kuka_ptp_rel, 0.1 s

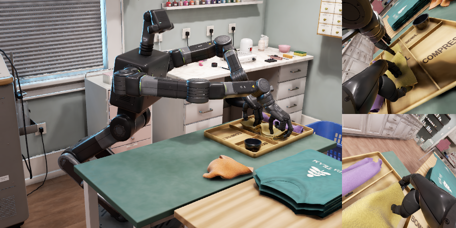R joints 101 1 -96 50 61 -69 66, 710 -1 29, 0 0 -100, 98 -18 0, 47, tips 14 15 124, 24 77 125, 6 77 125, -10 41 63, -22 40 58. L joints 117 35 -116 102 71 -43 50, 567 83 30, 1 0 -100, -87 50 -1, 38, tips 17 -22 124, 23 -74 124, 6 -74 124, -10 -41 64, -21 -39 59. Torso joints 175. Base. Camera 890 -1777 738, -34 87 -34, 93 37 1

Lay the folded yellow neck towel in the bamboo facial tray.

R: PTP_REL {A1 0.75, A2 -0.17, A3 0.49, A4 -0.58, A5 0.67, A6 -0.59, A7 -0.95}
R: GRIP(49.8)
R: SET_middle({middle_x 0.1, middle_y -0.9, middle_z -0.1})
R: SET_ring({ring_x 0.0, ring_y 0.3, ring_z 1.2})
L: PTP_REL {A1 1.27, A2 0.33, A3 0.30, A4 0.50, A5 1.66, A6 -0.74, A7 -0.78}
L: GRIP(36.3)
L: SET_thumb({thumb_x -0.5, thumb_y -5.3, thumb_z -0.2})
L: SET_ring({ring_x 0.0, ring_y 1.0, ring_z 1.6})
SET_torso({t1 1.5})
